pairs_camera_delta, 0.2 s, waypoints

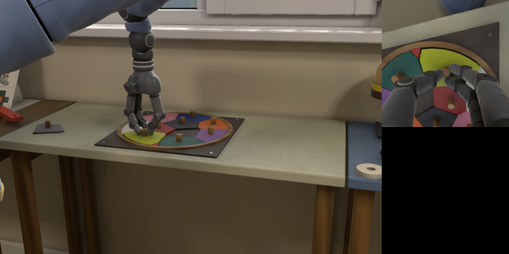R -135 2 1367, 2 95 31, -83 -16 54, 6, tips 0 -15 177, 15 17 178, -15 9 177. Base. Camera 455, -2 -95 -31

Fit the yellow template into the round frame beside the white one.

position x=-1 y=+3 z=+0 rotation rx=+0.0 ry=+0.0 rz=+0.1 grip=-6 thumb thumb_x=+0 thumb_y=+3 thumb_z=-1 index index_x=+0 index_y=-5 index_z=-2 middle middle_x=+0 middle_y=+1 middle_z=+0 | base forward=+0 left=+0 turn_left=+0.0
